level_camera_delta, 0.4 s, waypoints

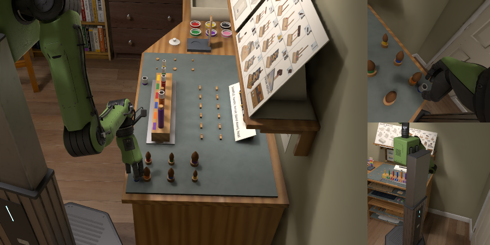R -125 1089 870, 0 100 0, 36 0 -93, 33, tips 15 23 124, 23 70 125, 6 71 125, -10 40 66. Base. Camera 1972, 3 70 71, 100 -4 0

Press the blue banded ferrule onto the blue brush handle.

R500515500500504499497t500503500i500498500m500498500r500500500 B500500500
